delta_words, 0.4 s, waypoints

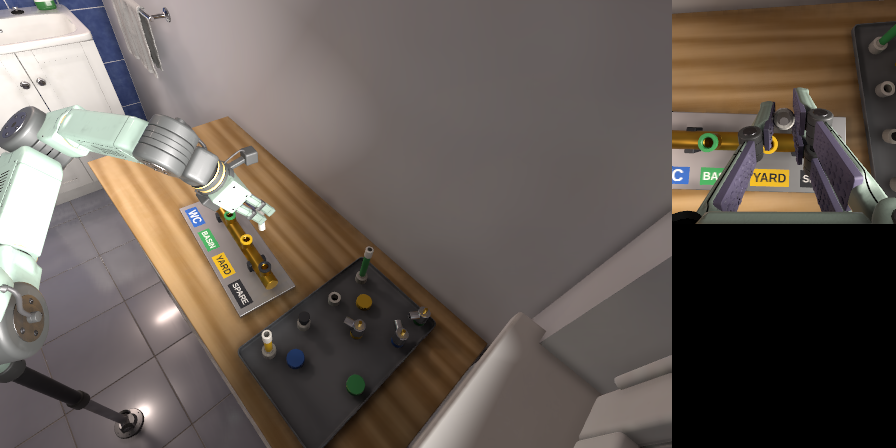R -110 514 473, 43 84 32, 61 -1 -79, 16. Base. Camera 688, 8 75 65, 99 -10 0

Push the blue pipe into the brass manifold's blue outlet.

R left 126 down 10 away 83 ccw 14 close 15 B500500500
